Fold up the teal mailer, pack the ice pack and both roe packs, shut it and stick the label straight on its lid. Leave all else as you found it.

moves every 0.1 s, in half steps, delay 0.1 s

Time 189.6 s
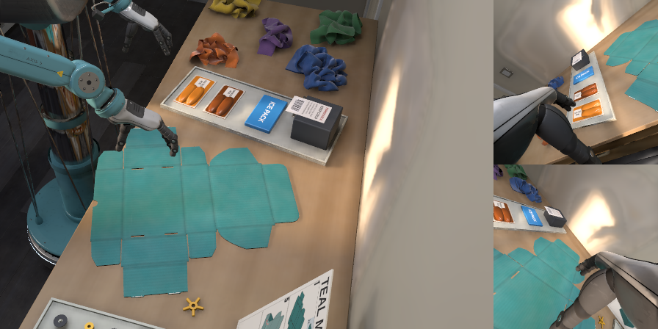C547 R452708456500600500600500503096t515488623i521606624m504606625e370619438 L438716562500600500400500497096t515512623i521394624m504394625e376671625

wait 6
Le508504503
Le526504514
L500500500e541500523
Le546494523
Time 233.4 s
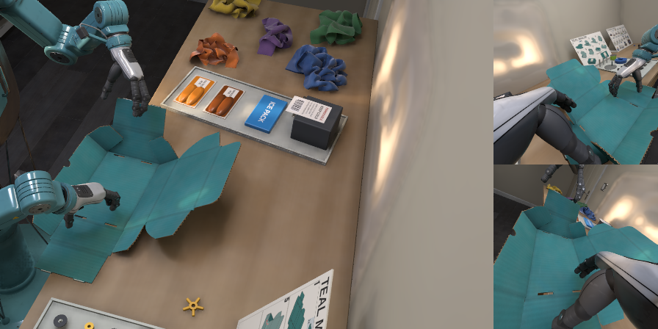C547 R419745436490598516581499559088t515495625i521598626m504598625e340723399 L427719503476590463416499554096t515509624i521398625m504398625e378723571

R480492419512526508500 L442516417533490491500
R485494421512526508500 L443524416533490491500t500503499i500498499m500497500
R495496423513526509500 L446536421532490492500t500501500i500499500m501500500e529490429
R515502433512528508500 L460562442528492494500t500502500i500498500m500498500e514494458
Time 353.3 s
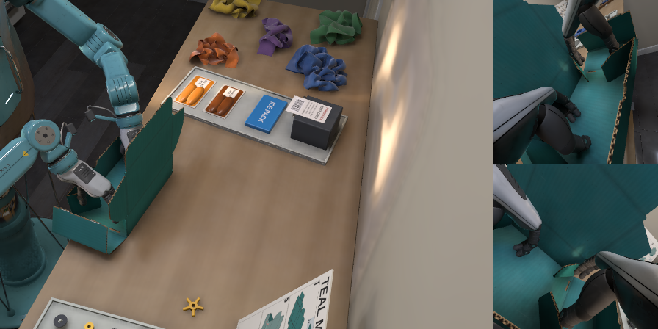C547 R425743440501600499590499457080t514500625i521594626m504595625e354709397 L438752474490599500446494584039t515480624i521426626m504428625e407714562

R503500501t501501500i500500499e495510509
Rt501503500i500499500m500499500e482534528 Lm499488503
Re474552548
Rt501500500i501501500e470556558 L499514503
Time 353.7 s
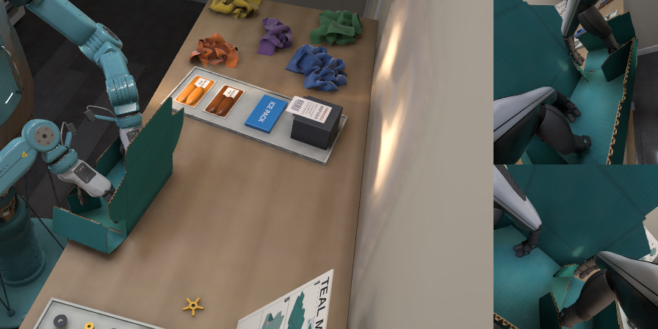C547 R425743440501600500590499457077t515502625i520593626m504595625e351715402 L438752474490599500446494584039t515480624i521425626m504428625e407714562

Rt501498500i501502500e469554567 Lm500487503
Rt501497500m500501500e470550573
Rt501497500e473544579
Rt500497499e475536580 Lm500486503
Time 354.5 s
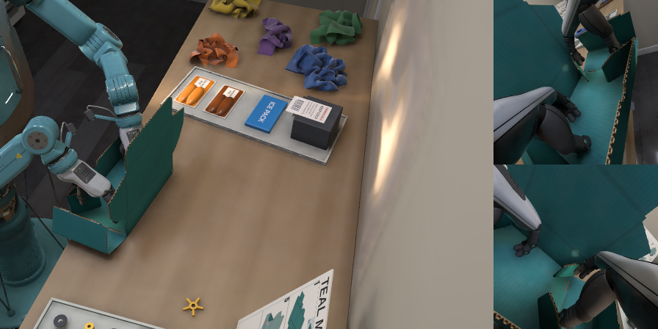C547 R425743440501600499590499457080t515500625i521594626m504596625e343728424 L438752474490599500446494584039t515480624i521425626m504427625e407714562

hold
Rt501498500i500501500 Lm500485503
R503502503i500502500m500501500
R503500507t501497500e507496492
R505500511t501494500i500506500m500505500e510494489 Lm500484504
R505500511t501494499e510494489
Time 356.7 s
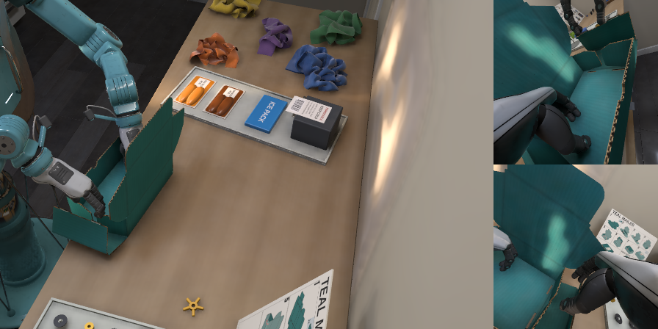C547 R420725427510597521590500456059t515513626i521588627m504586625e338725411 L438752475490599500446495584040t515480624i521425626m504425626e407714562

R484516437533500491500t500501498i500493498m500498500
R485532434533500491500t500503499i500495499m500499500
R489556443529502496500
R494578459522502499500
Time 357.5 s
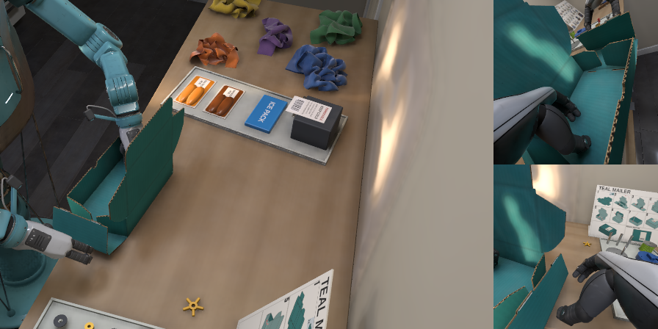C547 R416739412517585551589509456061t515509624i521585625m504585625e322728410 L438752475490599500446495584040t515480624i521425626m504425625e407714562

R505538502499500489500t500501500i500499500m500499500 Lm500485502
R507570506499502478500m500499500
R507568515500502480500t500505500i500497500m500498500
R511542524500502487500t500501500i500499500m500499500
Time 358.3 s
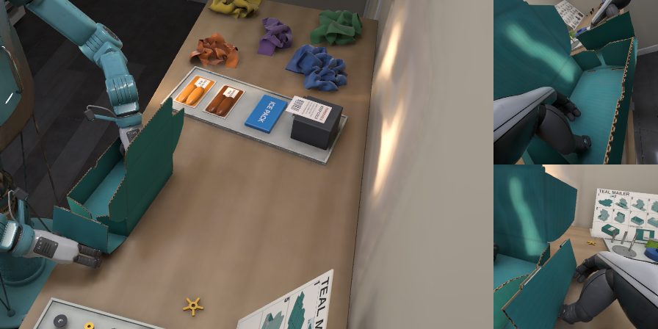C547 R419751417527582551589499455058t515511624i521583625m504583625e317731419 L438752475490599500446494584040t515480624i521425626m504425625e407714562

R507488510503500505500
R507488510
R505492506501500502500
hold
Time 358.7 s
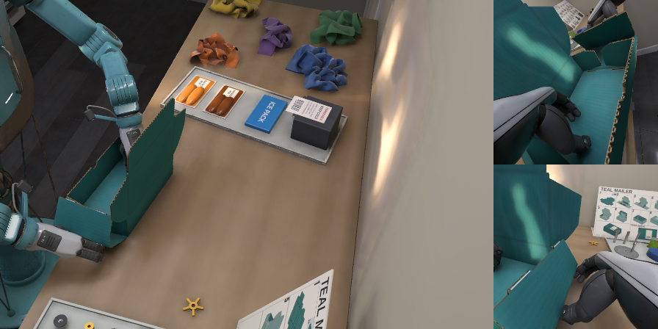C547 R420748419525582552589502455058t515511624i521583625m504583625e319731419 L438752474490599500446494584040t515480624i521425626m504425625e407714562

hold
R504496505501500502500
R507490510501498502500
R511486515502498504500t501499501
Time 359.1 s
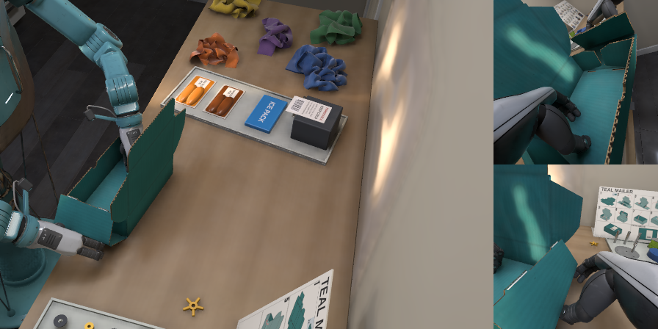C547 R420747420524582552589502455058t515511624i521583625m504583625e319731419 L438752474490599500446494584040t515480624i521425626m504425625e407714562

R512484516503496505500i500501500m500501500
R512484516502494510500
R515484517505492515500t501498500i500502500m500502500
R516484515509488524500i500501500m500501500
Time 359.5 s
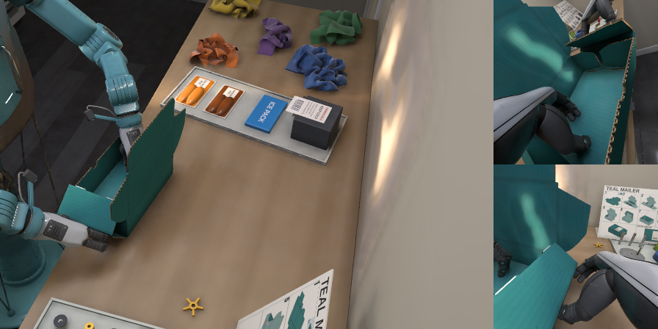C547 R422744423519582554590507457059t515509625i521584625m504584625e324731418 L438752475490599500446494584040t515480624i521425626m504425625e407714562

R517482512511488533500t501497500i500502500m500502500
R518484511511492534500
R517486512511498534500t501497500i500503500m500502500 Lm500487504
R516488515511504534500
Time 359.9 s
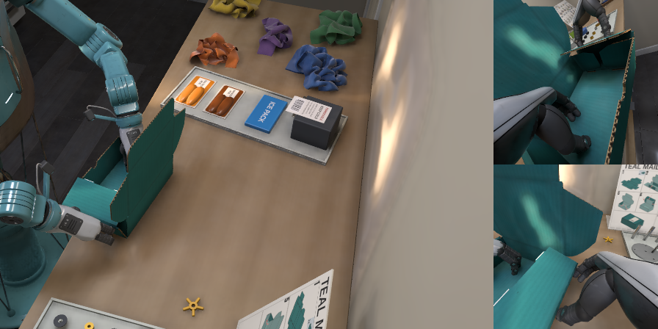C547 R424740426498580560589528465063t515507625i521585625m504586625e338726414 L438752474490599500446494584040t515480624i521425626m504425625e407714562

R516488515510512535500t500500499i501503500e552472485
R515492513509522529500e536478488
R511496510507530521500t500501500i501501500e518490496 Lm499487504
R508498512505534511500e502502508
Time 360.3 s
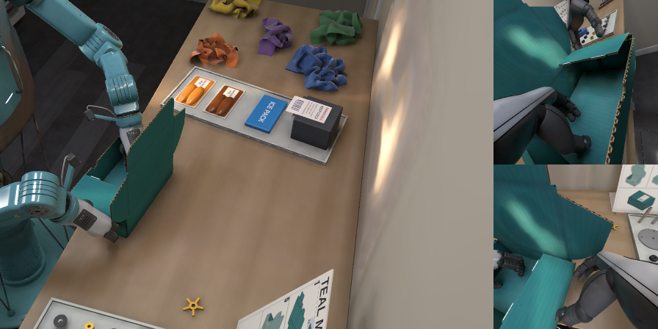C547 R426737430485573567576551461066t515506624i521587625m504587625e349721412 L438752474490600500446495584040t515480624i521425626m504426626e407714562

R507500510503536505500t500501500i501500500e490508507
R507500510502538504500e487510510
R504502509501536502500i501499501e487510506 Lm500487503
R503502505503522501500e490506502
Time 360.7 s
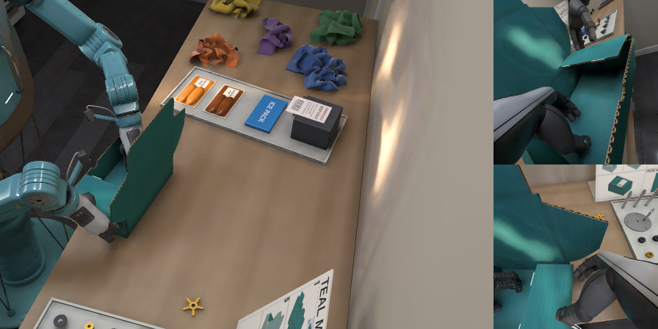C547 R428737432501571571558557442065t516507624i521587625m504587625e348723413 L438752474490600500446495584040t515480624i521425626m504426626e407714562

R503502501
Ri501499500
hold
Ri501499499 Lm500487502
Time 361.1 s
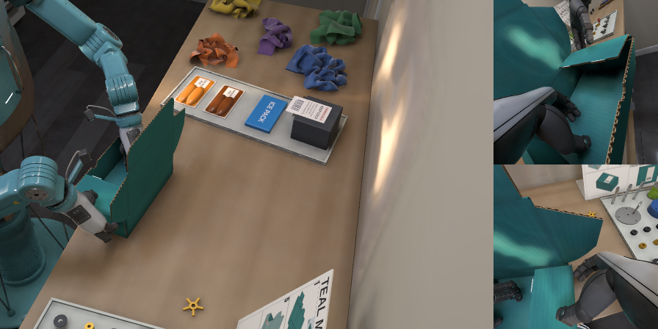C547 R428737433506570571554558439064t516507624i521587626m504587625e347723413 L438752474490600500446495584040t515480624i521425626m504426626e407714562

R503504503497508497500t500501500i500501500
R504506505493522494500i500499500m500499500
R504508509490530492500t500503500i500498500e480514514 Lm500487503
R503508512487532491500t500507500i500495500m500498500e477514513 Lm500487503
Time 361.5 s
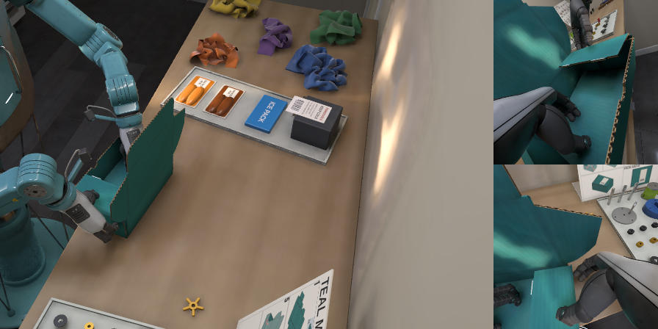C547 R429737433512572569551555434064t516508624i521587626m504587625e346724415 L438752474490599500446494584040t515480624i521425626m504426625e407714562

R502512510483528488500t499500500i500498500e476514515
R501514511477522484500
R499516512472516482500
R496520511469512481500t500498500i500501500
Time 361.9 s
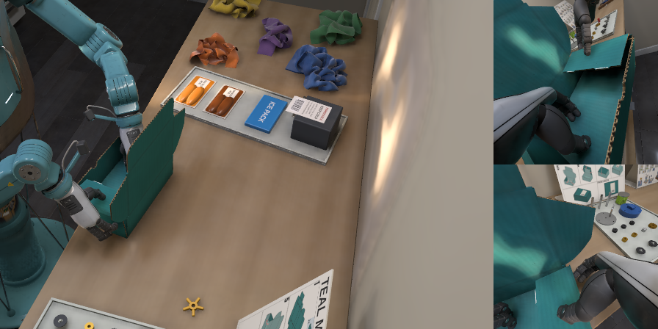C547 R430740435534578552539538416060t515509624i521584625m504585625e339728419 L438752474490599500446494584040t515480624i521425626m504425625e407714562

R493520510472512482500t500504500i500498500m500499500
R489520510476514482500t500508500i500495500m500498500
R488518512482520484500e473510517
R488516512482524491500t500507500i500495500m500497500e490506511
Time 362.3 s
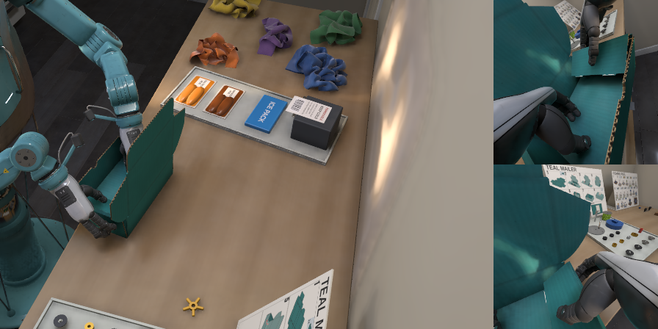C547 R429743436547581535535519408058t516511624i521584625m504584625e333730421 L438752474490599500446494584040t515480624i521425626m504425625e407714562

R487516510480528496500t499506500i500494500m500496500e506504517
R490514511479532497500t499507499i500494499m500495499e512504532
R492514510479532498500t499508499i500494499m500495499
R492514510478530501500t499509499i500494499m500494499
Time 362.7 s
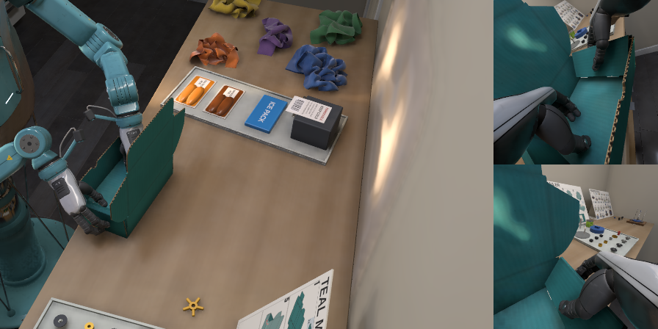C547 R426746438557581513517504401045t517519624i521577625m504580625e333731426 L438752474490599500446494584040t515480624i521425626m504425625e407714562

R493516508477530502500t499509499i500494500m500495500 Lm500488503
R494518507475530503500t499509499i500493500m500495500
R498516505481524502500t499508498i500492499m500495499
R498510501490514502500t499508498i500491498m500494499
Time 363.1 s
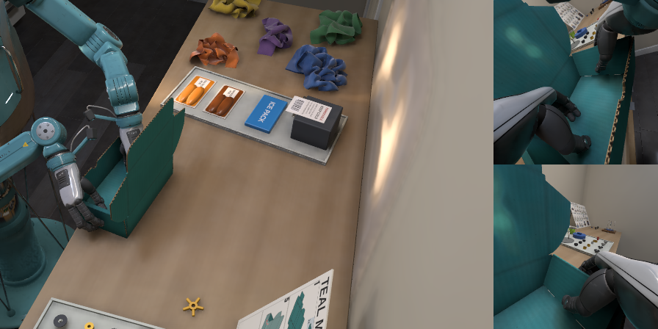C547 R424749439556582486495487401029t517528623i521571625m504574625e338731436 L438752474490599500446494584040t515480624i521425626m504425625e407714562

R499506498498506501500t500508498i500491498m500494499 Lm500488504
R501504497500504500500t500507499i500491498m500495500
R501502497500504500500t500505499
R499502498500504500500
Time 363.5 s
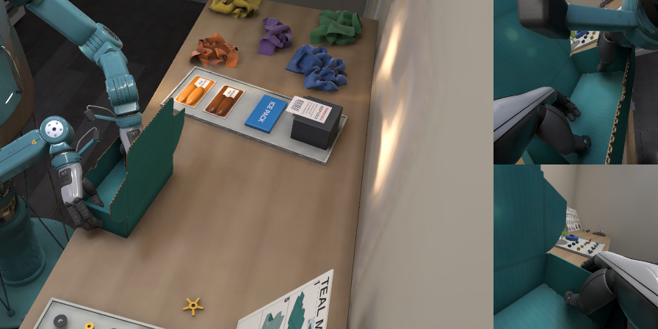C547 R424750438554581478487482402016t516535622i521565624m504566624e339731439 L438752474490600500446495584040t515480624i521425626m504426625e407714562

R499502498504504498500t500506498i499492498m500499499 Lm499488503
R500502496506502499500t500501500i499496499m500501500
R502498495513500499500t500504500i499494499m500498500
R501494493520498500500
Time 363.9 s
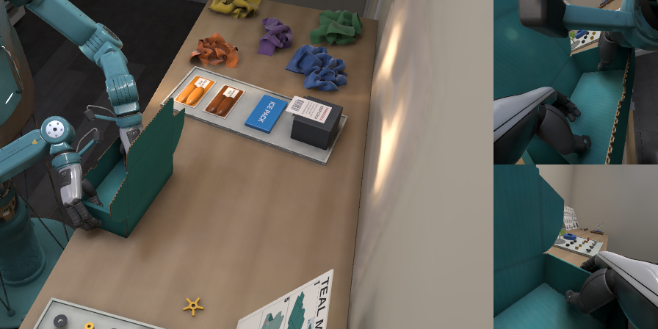C547 R423750438554581479485485402012t516537622i521563624m504565623e339731439 L438752474490599500446495584040t515480624i521425626m504426625e407714562

R503492492525496502500t501505499m500497500
R502492490525496502500t501506498i500494499m500497500e496502486
R503492492520496500500t501506498m500497500
Rt501506498 Lm500488503
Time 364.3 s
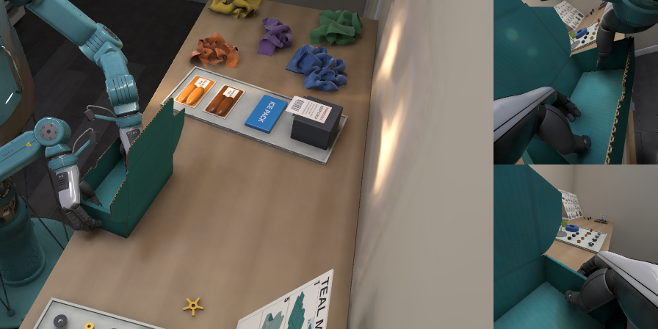C547 R423749437554584495487503401009t516537622i520560624m504562624e338731437 L438752474490599500446495584040t515480624i521425626m504426625e407714562

Rt501507498i500495499m500498500
Rm500498500
Ri500494498
Rt501507498i500493498m500498500 Lm500488503
Rt501508498
hold
Ri500493498m500499500
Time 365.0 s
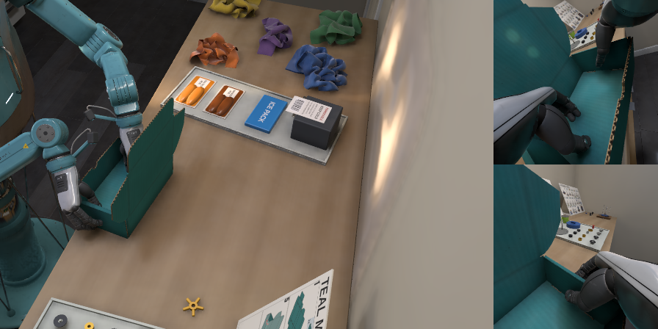C547 R424748437555584497488505401006t517538623i521559625m504558624e337731437 L438752474490600500446495584040t515480624i521425626m504425625e407714562

Rt501509498i500492498
Lm500489503
Rt501509497m500498499 L497512503t500503500i500498500m500486502
Rt501512495i500489496m500497499 L490498516t500509500i500492500m500479501
Rt501515494i499487495m500496499 L483478525t500514500i500487500m501473500
Rt501517494i499486495 L482448528t500517500i500483500m501470497
Rm500496499 L487424524t500518500i500483500m500487498
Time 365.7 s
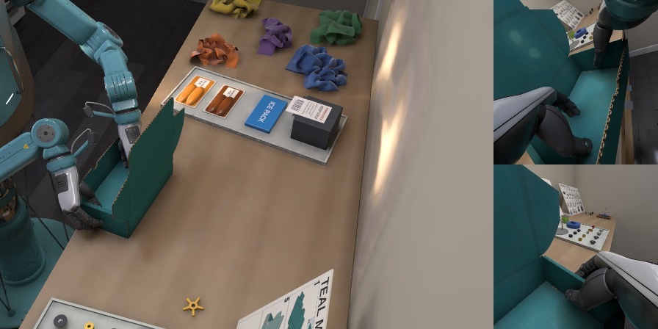C547 R424748437555584497488505401005t517538623i521559625m504557624e338731437 L436749478489599501446493584066t515490624i521416626m504403626e407713566

Rt501517493 L495410522500498500500i500488499m499500499
R502502499t502518493i500485494m500495498 L505408526500494500500m499507501
R519502493500498500500 L517428547498486501500m500507501
R536502488500496500500 L528454571494478501500i500499500
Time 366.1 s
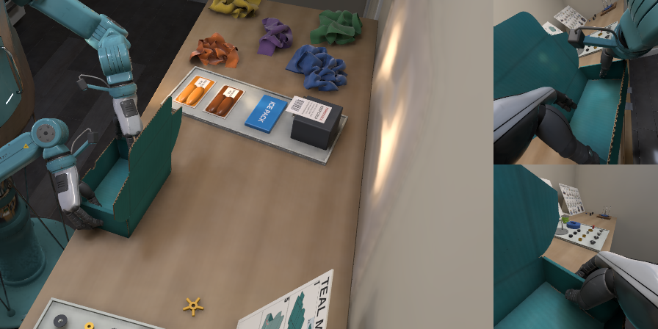C547 R424748437555584497488505401004t517539623i521559625m504557624e338731437 L435733482489599500444494583091t515505624i521402625m504397625e411709568

R546500485501496502500 L534474583494474501500
R546500485501496502500 L538482586494472501500
R548500484500496500500 L539486585493472499500
R543500484499496498500 L537486580493474499500e475476571
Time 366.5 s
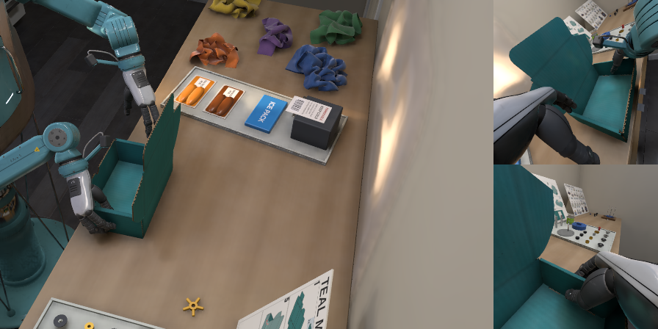C547 R434748433554584499491505401004t516539623i522558625m504557624e346729436 L443725501490599493429498570090t515506624i521401625m504401626e407705586

R527500492 L524490551496484500500
R509500496502498499500
hold
R499500498500500500500
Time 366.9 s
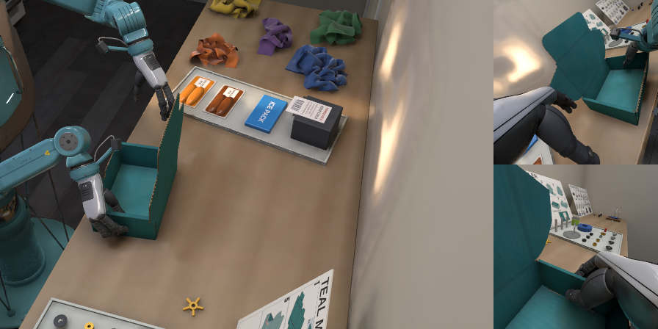C547 R439748432554584500492505400004t516539623i522558625m504558624e348728435 L447723509491599489422500563090t515506624i521401625m504401626e405702592

hold
hold
hold
R498500501 L498502501
hold
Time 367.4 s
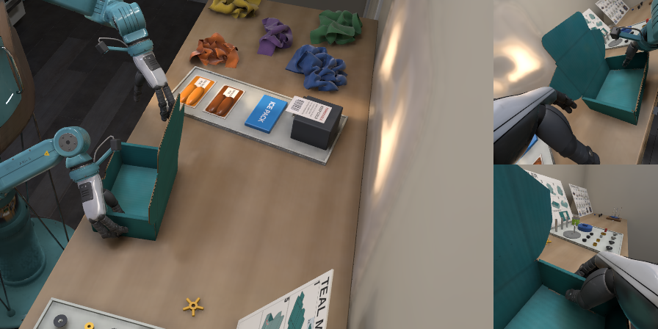C547 R438748432554584500492505400004t516539623i522558625m504558624e348728435 L447723509491599489422500563090t515506624i521401625m504401626e405702592

hold
hold
B504502500
Rt504518493m501494497 B515506501
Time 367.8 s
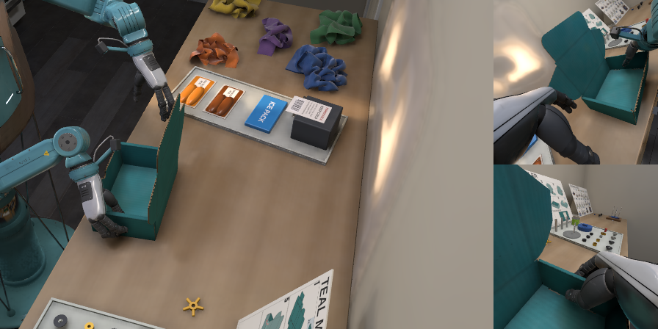C547 R438748432554584500492505400004t516539623i522558625m504558624e348728435 L447723509491599489422500563090t515506624i521401625m504401626e405703592

R503502501 B529512502
Rt505519492m500493497 B541516503
Rt505522490i498484493m500492496 B546519504
Rt504520491 B545518504
